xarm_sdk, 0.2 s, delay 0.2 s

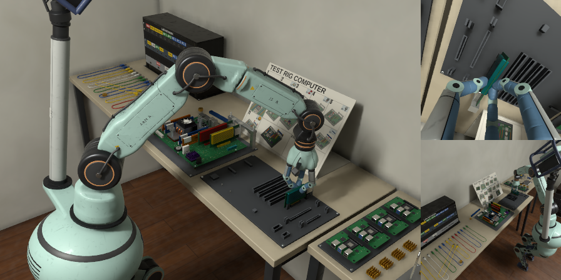R 471 -289 65, 0 0 -100, 0 100 0, 5, tips 0 -14 145, 5 7 143, -5 7 143. Base. Camera -385 -991 891, 50 69 -52, 81 -59 0
arm.set_servo_cartesian([470.9, -289.2, 64.9, 180.0, 0.0, 179.8])
arm.set_gripper_position(32)
arm.move_thumb(0.0, -14.3, 145.1)
arm.move_index(5.5, 7.3, 143.0)
arm.move_middle(-4.7, 7.2, 143.3)
base.move(0.0, 0.0, 0.0)

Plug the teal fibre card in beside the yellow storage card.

arm.set_servo_cartesian([472.2, -288.5, 81.9, 180.0, -0.1, 179.8])
arm.set_gripper_position(210)
arm.move_thumb(0.0, 18.2, 122.0)
arm.move_index(-25.2, -14.2, 110.1)
arm.move_middle(26.2, -15.1, 109.3)
base.move(0.2, 0.0, 0.0)
